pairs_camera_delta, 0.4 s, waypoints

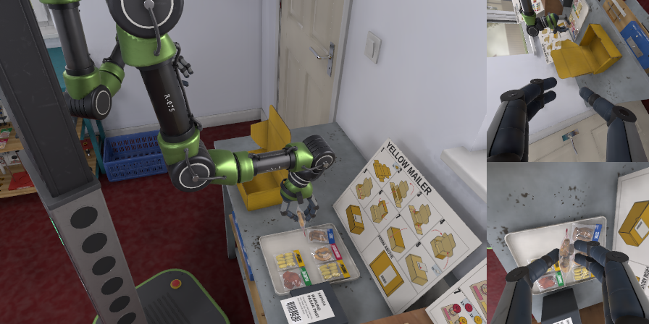R 172 161 1171, 21 74 64, 96 -27 -1, 16, tips 0 -17 144, 12 17 147, -12 16 146. L -197 -289 1345, 81 58 -9, -26 49 83, 34, tips 0 26 145, 12 -25 147, -12 -25 147. Base. Camera 977, -3 -77 -63

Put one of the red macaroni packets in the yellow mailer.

R: position x=-6 y=-12 z=+5 rotation rx=-0.5 ry=+0.3 rz=-1.1 grip=-15 thumb thumb_x=+0 thumb_y=+14 thumb_z=-5 index index_x=+0 index_y=-14 index_z=-5 middle middle_x=+0 middle_y=-13 middle_z=-5 | L: position x=+0 y=+0 z=+0 grip=+1 thumb thumb_x=+0 thumb_y=+0 thumb_z=+0 index index_x=+0 index_y=+1 index_z=+0 middle middle_x=+0 middle_y=+1 middle_z=-1 | base forward=+0 left=+0 turn_left=+0.0
